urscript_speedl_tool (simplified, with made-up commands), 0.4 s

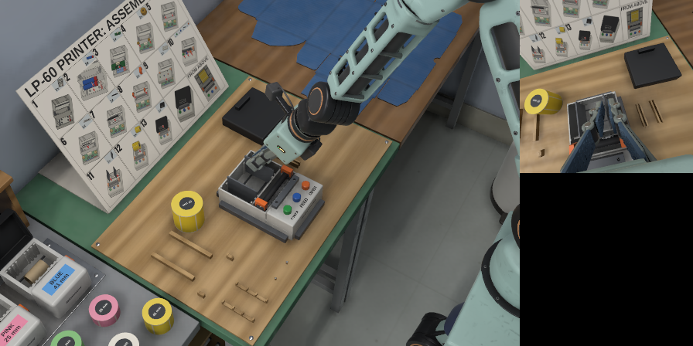R -2 1026 823, -43 86 28, 55 0 84, 11. Base. Camera 1093, 0 79 61, 100 0 0

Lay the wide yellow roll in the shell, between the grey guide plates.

speedl(in_tool([0.055, -0.012, -0.087, 0.00, -0.25, 0.02]), a=5)
rq_move(235)
set_base([0.000, 0.000, 0.000])
